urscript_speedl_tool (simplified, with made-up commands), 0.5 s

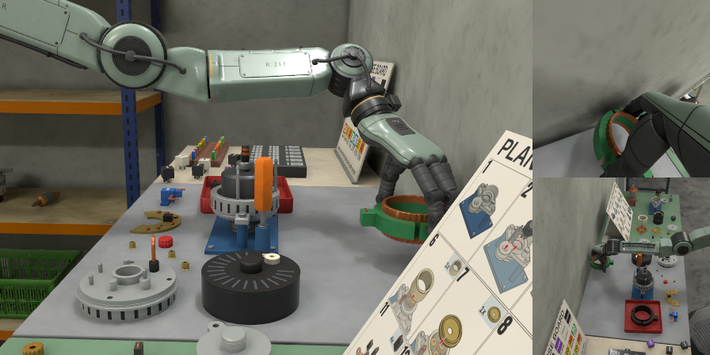R 234 248 741, 6 100 -8, 56 -10 -82, 115, tips 20 -10 148, 28 129 148, 5 126 149, -17 121 146. Base. Camera 323, 0 25 97, 100 -2 0

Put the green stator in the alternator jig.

speedl(in_tool([-0.001, 0.010, -0.098, 0.00, 0.00, 0.00]), a=5)
rq_move(26)
set_thumb([-0.002, 0.000, -0.001])
set_index([0.000, 0.000, 0.000])
set_middle([0.000, 0.000, 0.000])
set_ring([0.000, 0.000, 0.000])
set_base([0.000, 0.000, 0.000])
